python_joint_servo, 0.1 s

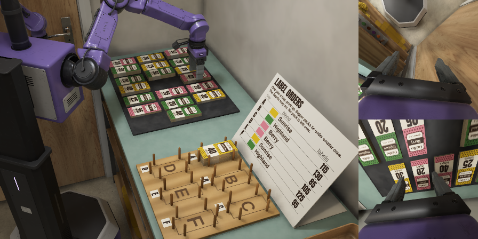R joints 133 -3 -54 94 63 -75 8, 438 -528 957, -1 0 -100, 79 62 -1, 69. L joints 168 16 31 141 -19 -48 51, 310 130 935, 0 0 -100, 26 97 0, 94. Torso joints 692. Base. Camera -955 -916 1831, 75 25 -62, 32 -95 0
right.servo_j([2.329, -0.055, -0.950, 1.649, 1.106, -1.310, 0.141])
right.gripper.move(0.069)
left.servo_j([2.929, 0.285, 0.538, 2.455, -0.327, -0.839, 0.889])
left.gripper.move(0.094)
torso.move(0.692)
base.move(0.000, 0.000, 0.000)

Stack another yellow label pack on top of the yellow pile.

right.servo_j([2.253, -0.070, -0.864, 1.460, 1.125, -1.375, 0.348])
